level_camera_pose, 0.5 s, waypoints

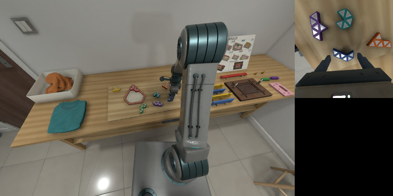R 179 603 500, 0 100 1, 9 -1 100, 86. Camera 651, 0 79 61, 100 0 0
R545651375500600501509499600086

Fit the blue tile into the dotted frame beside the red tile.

R544655375500600500509500600082
